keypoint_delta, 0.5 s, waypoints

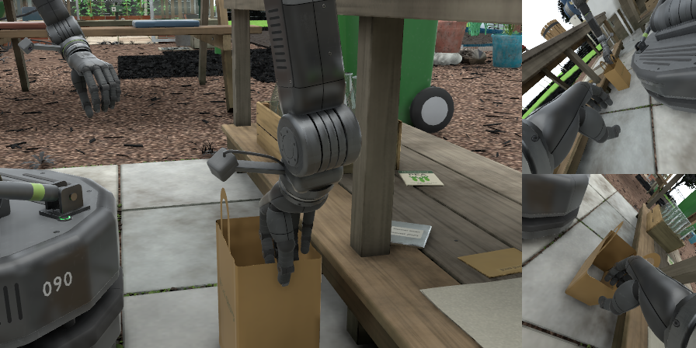R 22 335 705, 0 100 0, -23 0 97, 32, tips 15 23 124, 21 70 125, 4 69 125, -12 70 122, -28 72 109. L -363 220 1256, 21 94 -26, -59 34 74, 44, tips 15 -17 124, 21 -76 125, 4 -76 125, -12 -77 122, -28 -78 109. Camera 550, 0 28 96, 100 1 0

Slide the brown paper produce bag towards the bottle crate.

R500511499497501515504501486t500507500i500491500m500490500r500490500l500489500 L500500500497502503503499497t500501500i500500500m500500500r500500500
